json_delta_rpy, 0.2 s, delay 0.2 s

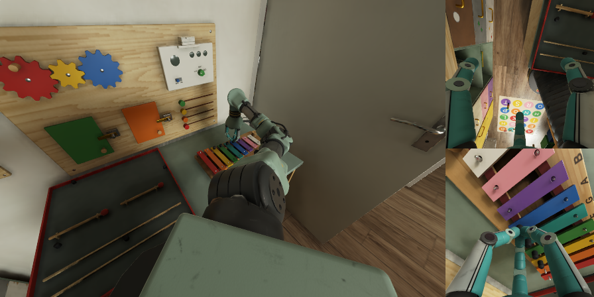R 165 -743 74, 0 0 -100, 25 97 0, 1, tips 0 -8 147, 8 4 148, -7 4 147. L 577 118 291, 0 0 -100, 0 -100 0, 142, tips 0 82 147, 71 -41 147, -71 -41 147. Base. Head -75 41. Camera 46 -82 591, 20 -72 -66, -96 -27 0

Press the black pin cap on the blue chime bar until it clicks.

{"right": {"position": {"x": -0.1, "y": 0.6, "z": 3.5}, "grip": 0.00}, "left": {"position": {"x": -0.1, "y": 0.6, "z": -0.1}}}
